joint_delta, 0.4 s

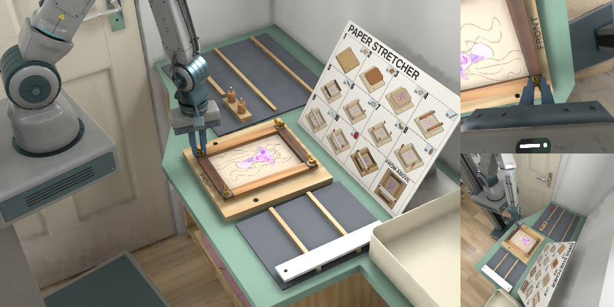R joints 12 36 -15 136 46 13 40, 366 -146 53, 0 1 -100, -94 34 0, 11. Torso joints 577. Base. Camera -227 -1227 1065, 41 65 -64, 81 -58 -7

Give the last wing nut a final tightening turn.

R497495497503504497506515 B500500500
